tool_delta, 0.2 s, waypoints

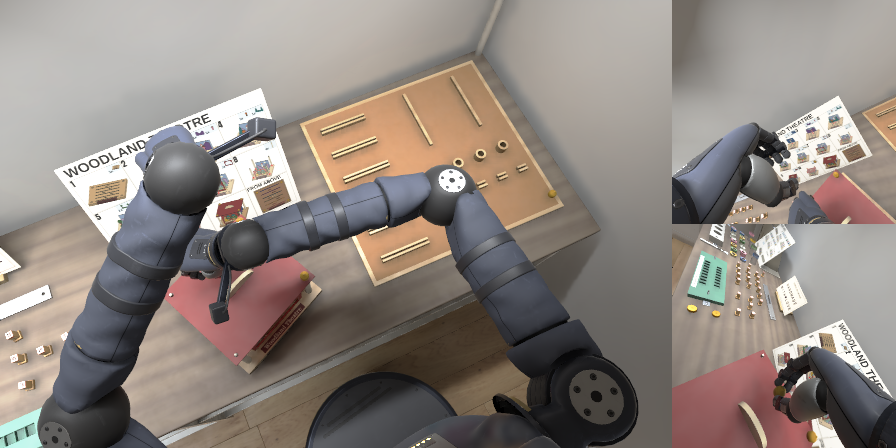R -235 864 212, 0 100 0, -98 0 20, 10, tips 14 34 125, 23 59 125, 6 59 125, -10 42 56, -22 41 51. L -201 637 300, 0 100 0, 56 0 -83, 30, tips 15 -24 124, 21 -69 126, 4 -69 125, -12 -70 122, -27 -72 109. Base. Camera 1083, 0 94 33, 100 0 0

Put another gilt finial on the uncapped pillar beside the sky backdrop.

R525545491500500510490t501512496i499494498m501495498r500500500l500500500 L500500500500500500499t500500500i500500500m500500500r500500500l500500500 B500500500
